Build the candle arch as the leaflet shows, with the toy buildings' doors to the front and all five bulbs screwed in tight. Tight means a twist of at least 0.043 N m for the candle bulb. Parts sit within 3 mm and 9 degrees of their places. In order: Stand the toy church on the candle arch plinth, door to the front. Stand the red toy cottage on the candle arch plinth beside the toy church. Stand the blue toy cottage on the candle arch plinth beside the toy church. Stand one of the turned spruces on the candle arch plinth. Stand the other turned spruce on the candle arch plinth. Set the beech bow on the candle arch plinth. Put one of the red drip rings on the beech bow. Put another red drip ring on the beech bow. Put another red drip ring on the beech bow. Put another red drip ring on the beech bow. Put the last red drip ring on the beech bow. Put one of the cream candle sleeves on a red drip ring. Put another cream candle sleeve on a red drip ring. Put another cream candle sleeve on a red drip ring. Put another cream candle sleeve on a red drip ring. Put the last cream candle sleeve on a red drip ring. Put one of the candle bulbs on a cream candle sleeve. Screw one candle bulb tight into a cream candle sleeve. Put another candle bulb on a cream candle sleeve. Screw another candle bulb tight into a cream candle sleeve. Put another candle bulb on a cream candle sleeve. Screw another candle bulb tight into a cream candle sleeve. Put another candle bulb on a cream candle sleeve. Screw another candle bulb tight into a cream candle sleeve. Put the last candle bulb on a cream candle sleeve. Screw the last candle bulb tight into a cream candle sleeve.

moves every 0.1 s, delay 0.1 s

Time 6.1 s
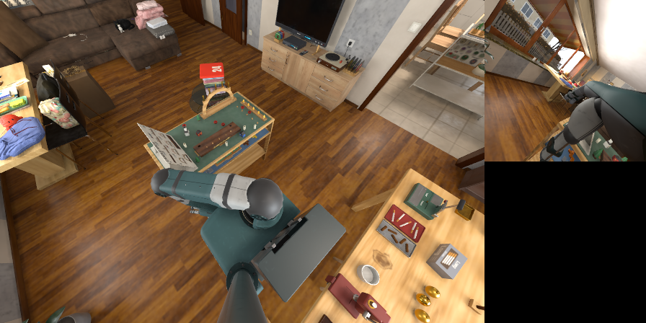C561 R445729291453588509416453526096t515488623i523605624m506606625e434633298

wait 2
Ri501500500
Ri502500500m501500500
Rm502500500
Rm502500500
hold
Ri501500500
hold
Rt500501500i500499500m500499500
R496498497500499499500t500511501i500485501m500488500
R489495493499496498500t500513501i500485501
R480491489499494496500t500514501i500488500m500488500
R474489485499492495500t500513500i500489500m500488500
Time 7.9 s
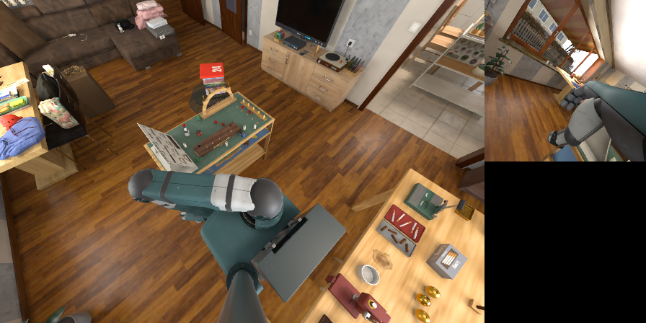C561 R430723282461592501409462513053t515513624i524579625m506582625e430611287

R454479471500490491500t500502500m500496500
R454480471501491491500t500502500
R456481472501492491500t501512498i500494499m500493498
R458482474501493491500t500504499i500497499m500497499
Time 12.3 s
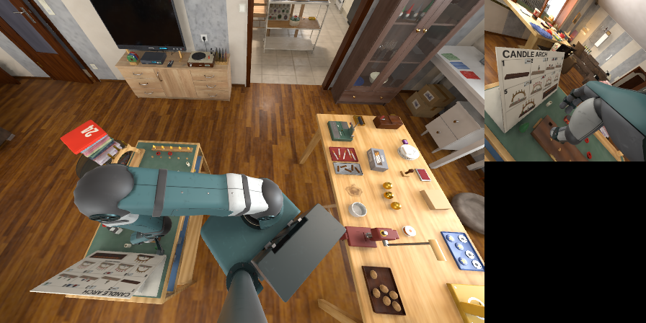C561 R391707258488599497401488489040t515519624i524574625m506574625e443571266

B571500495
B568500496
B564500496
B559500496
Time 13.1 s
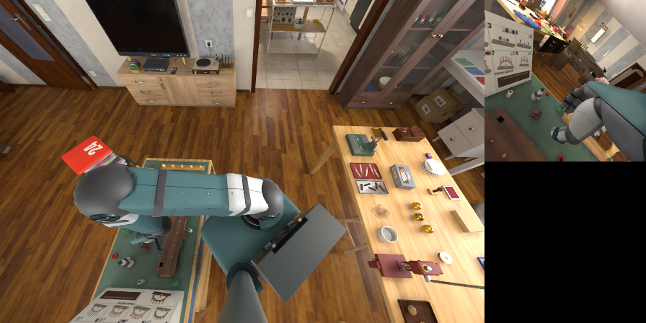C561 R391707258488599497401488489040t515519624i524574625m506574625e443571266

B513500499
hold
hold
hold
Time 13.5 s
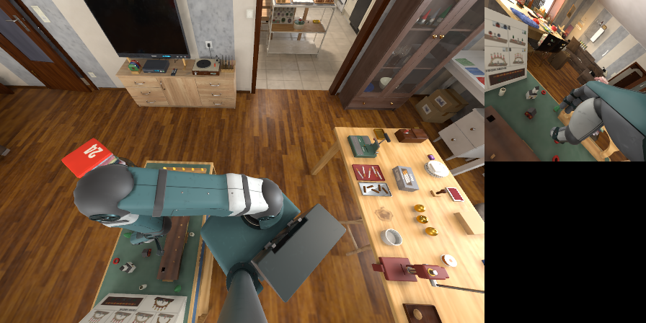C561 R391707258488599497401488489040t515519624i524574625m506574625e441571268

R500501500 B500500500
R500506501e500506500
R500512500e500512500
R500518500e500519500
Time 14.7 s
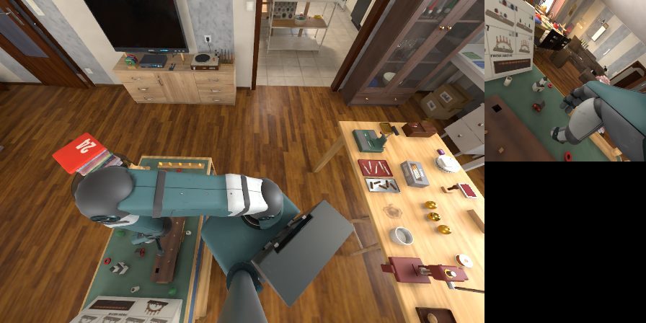C561 R391709258488599497401488489040t515519624i524574625m506574625e440572268

R501520500e500521500
R500520500e500520500
R500521500e500521500
R500521500e500521500
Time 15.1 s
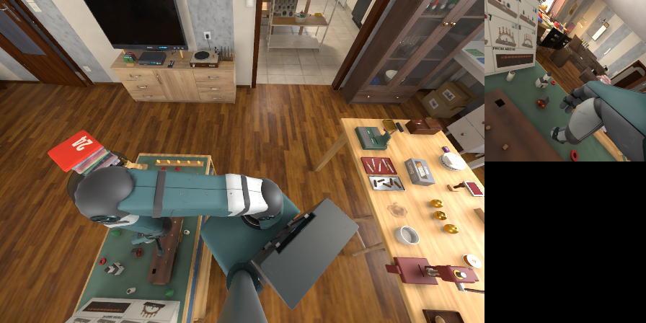C561 R391709258488599497401488489040t515519624i524574625m506574625e440572268

R500520500e501520500
R500519500e501520500
R501517500e502518500
R501512500e503512501
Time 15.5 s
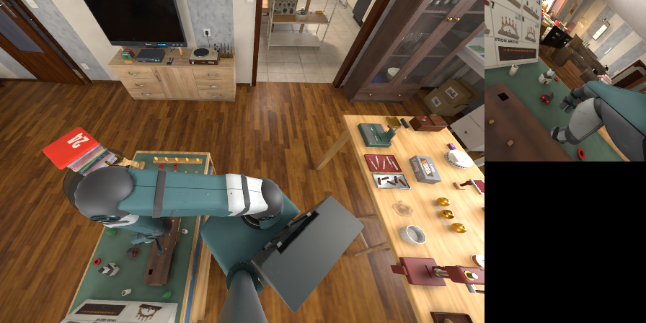C561 R391708258488599497401488489040t515519624i524574625m506574625e440572268

hold
hold
hold
hold
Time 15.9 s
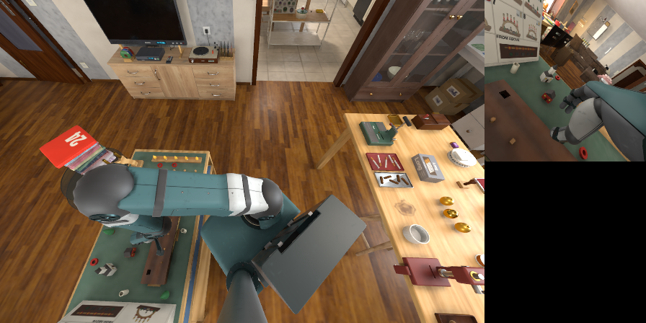C561 R391706258488599497401488489040t515519624i524574625m506574625e441571268

hold
R490497495500499499500
R479493488500498499500
R467489481501497498500
R462488477501496497500
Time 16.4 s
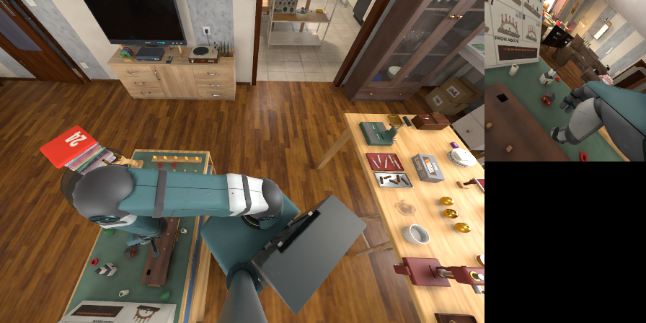C561 R387705256489599497401489488041t515519624i524574625m506574625e441571267

R457486475501496497500
R456485474501496497500
R455485473501496497500
R455487473501496497500
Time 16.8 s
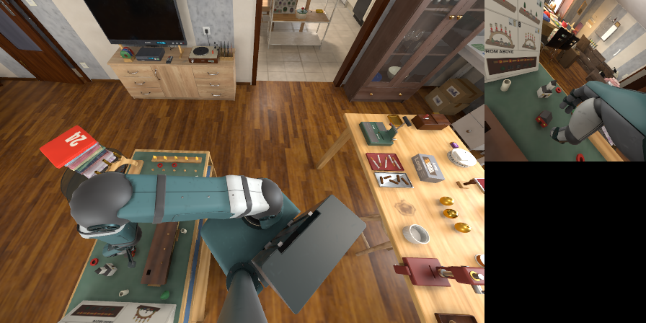C561 R370700246494600498402493482041t515519624i524574625m506575625e442572264

R457491474501497498500
R461494476500497498500
R467497480500498499500
R473499484500498499500
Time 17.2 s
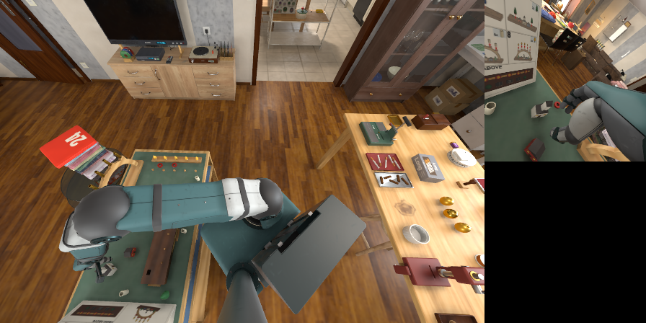C561 R353696236498600499403498477041t515519624i524574625m506575625e439579260

R480501487
R485501491500499499500
R492501495
hold
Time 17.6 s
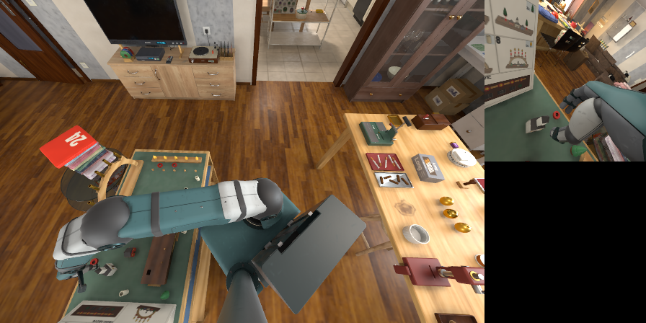C561 R344696230500600500403500476041t515519624i524574625m506575625e436587258

R500500500
hold
hold
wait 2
R500509498507491499500t500503500i500499500m500499500
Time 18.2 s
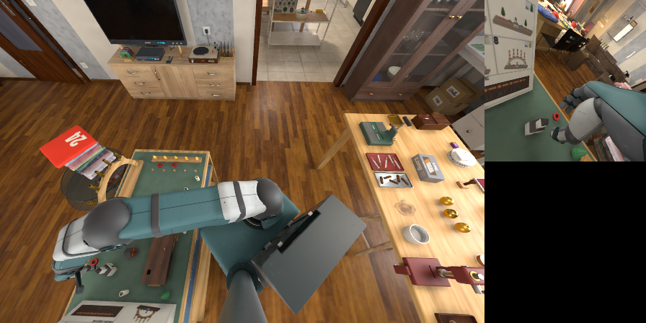C561 R343696230500600500403500475041t515519624i524574625m506575625e436588258

R499519495513481499500t500509499i500496500m500497500
R498527493518474499500t500504500i500498500m500499500
R498529493518471499500t500498500
R499529493518471501500i500501500
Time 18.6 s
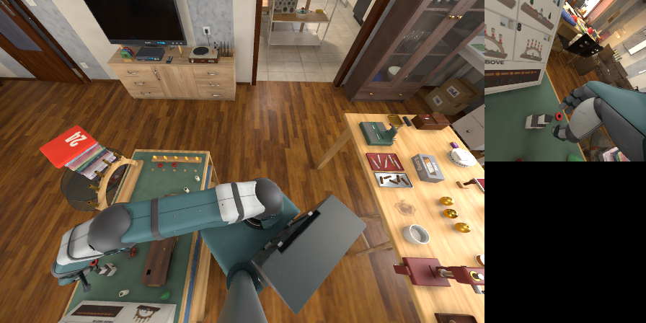C561 R342703229500599515411507455033t515525624i524572625m506573625e434595256

R500527494516472502500
R500523495513476503500
R500520496510481503500
R501522498506488502500
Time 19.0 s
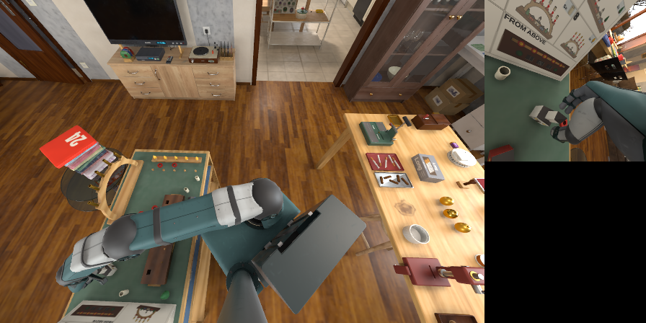C561 R342714227488593536434520427038t515520624i524573625m506573625e433607253

R501526499503494501500
R500526499
R500522499499501500500
R500513500495508500500
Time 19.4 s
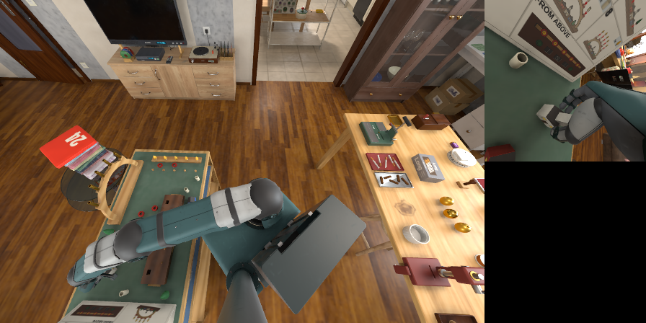C561 R341723227482590540442523422038t515520624i524573625m506573625e433617252

R499504501491515500500
R498499501487521500500
R498498501485524501500
R499499502483525501500
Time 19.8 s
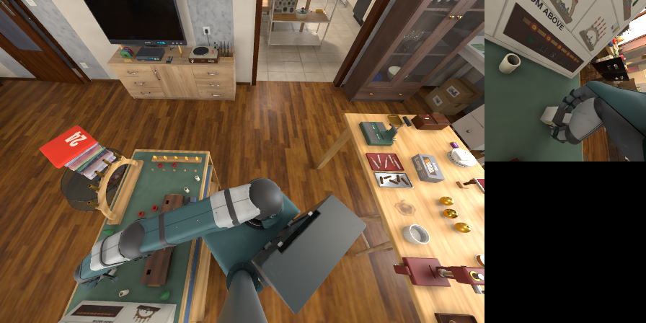C561 R341727227489594532429515432038t515520624i524573625m506573625e433620253

R499499503483525502500
R498499503483524500500
R498499503483524497500
R498500503483525496500
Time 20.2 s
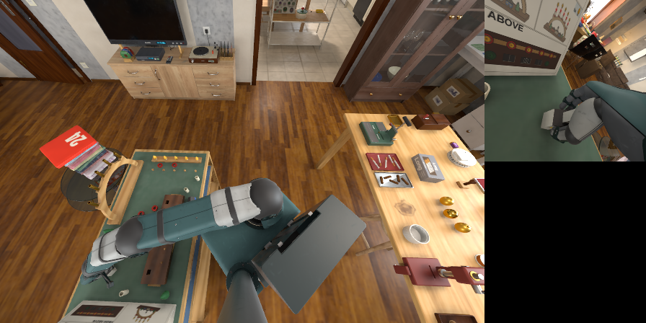C561 R341727227496599511409501459038t515520624i524573625m506573625e432616255

R498500503483525496500
R499500504484524494500
R499500504485524492500
R499501504487522491500
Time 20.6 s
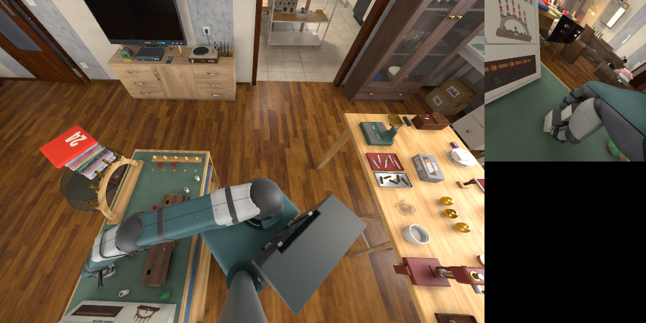C561 R340727227502599487400501492038t515520624i524573625m506573625e432616256

R499501503489520492500
R499501502491517494500
R499500502493512496500
R500499501499501500500
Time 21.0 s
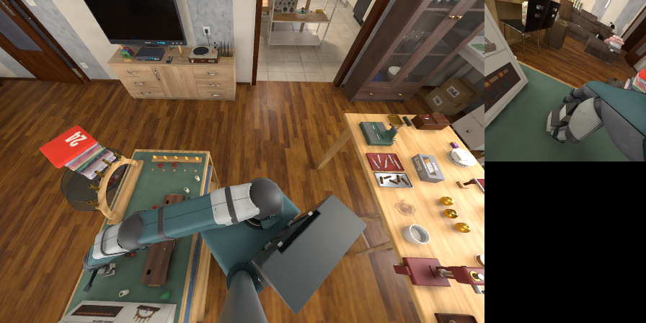C561 R340727227507595469403514520038t515520624i524573625m506574625e432618257

R501499500505490503500
R501499499510483506500
R501499499511481508500
R501499500510482508500
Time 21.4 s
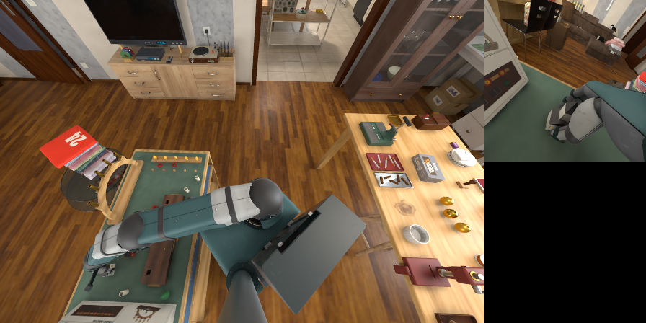C561 R340727228506596474401510512038t515520624i524573625m506573625e432618257

R502499500509485507500
R501499499508488504500
R500500499507490502500
hold
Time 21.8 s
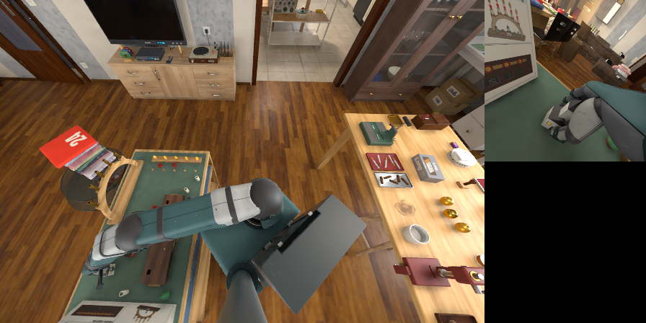C561 R340727228501599488400500491038t515520624i524573625m506573625e432616257

hold
R501500500500500500500
hold
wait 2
R501499499501498500500
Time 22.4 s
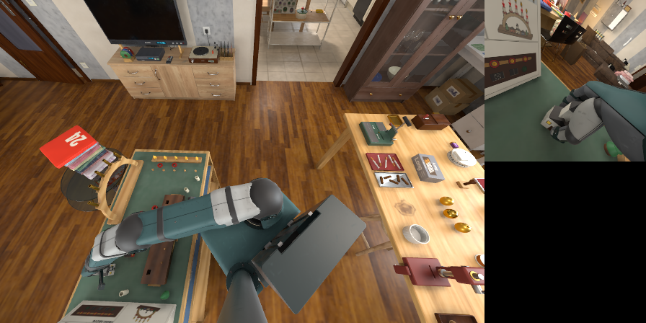C561 R340727228501600492401500486038t515520624i524573625m506573625e432616256

R502499498502497500500
hold
hold
hold
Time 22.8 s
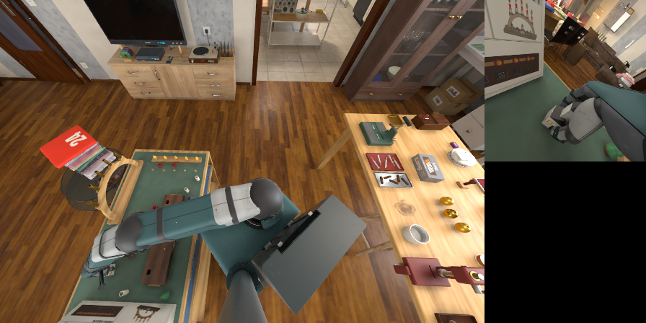C561 R341727227501600494401500483038t515520624i524573625m506573625e432616256

R500500500t500505500i500496500m500496500
hold
Ri500495500m500496500
Rt500503500i500495500m500496500
Rt500503500i500495500m500496500
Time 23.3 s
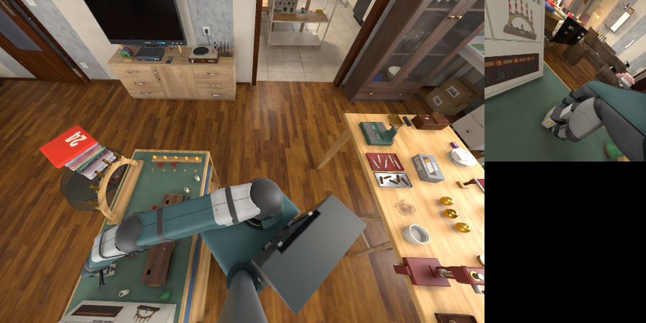C561 R341727227501600493401500483029t515525624i524568625m506569625e432616256

Rt500498500i500501500m500496500
Rt500502500i500499500m500499500
Rt500508499i499496499m500498499
Rt501514497i499493498m500496498
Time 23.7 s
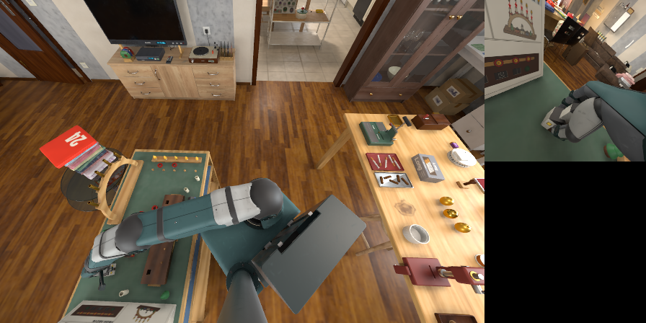C561 R341727227501600493401500483028t515524624i524567626m506567625e432616256

hold
Rt501513497i499493498m500494498
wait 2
R502490501
R504480503
R511475507
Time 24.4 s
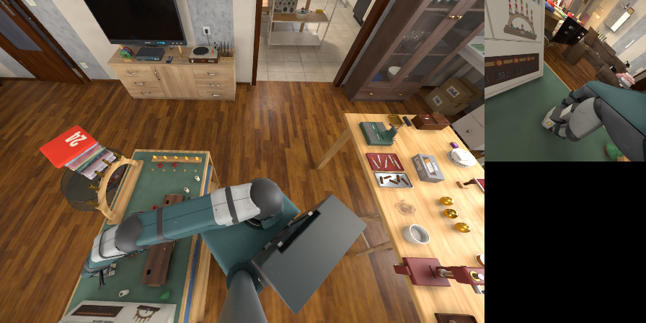C561 R341726227502600494401500483025t515526624i523566625m506567625e432614256

R519478512500501500500
R530479518500502500500
R538479524500503500500
R543481527500503499500
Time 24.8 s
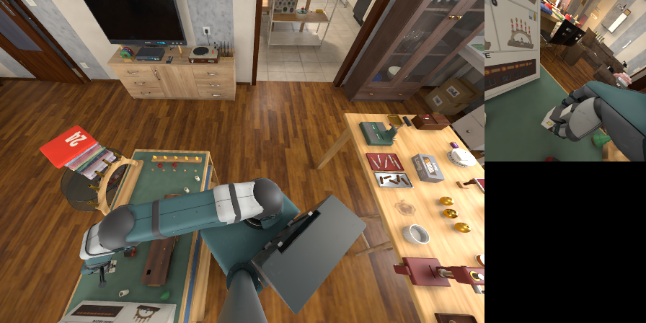C561 R348716232501600493401499485025t515526624i523566625m506567625e433598258

R545485527500503499500
R547491529500504499500
R549495530500504499500
R550499531500505499500
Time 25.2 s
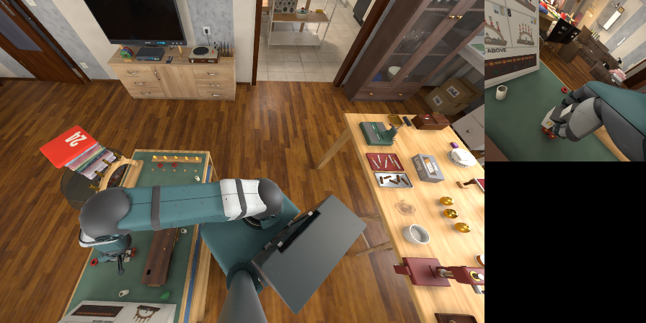C561 R366710243500600493401499490025t515526624i523566625m506567625e437581262

R550501531500505499500
R549502530500505499500
R546502529500505499500
R540503526500505499500
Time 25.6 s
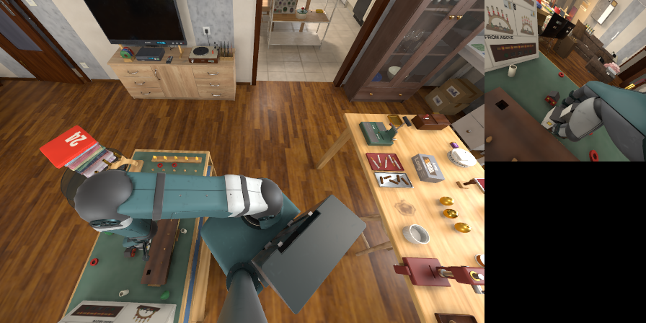C561 R387710255500600492400499496025t515526624i523566625m506566625e440573268

R534505522500504499500
R525508516500503499500
R518511512500503499500
R510513507
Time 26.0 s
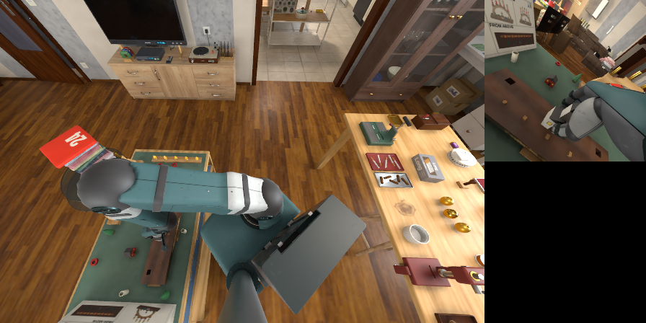C561 R401712264500600492400500503025t515526624i523566625m506566625e440572272

R504513503
R501508501
R500503501
hold
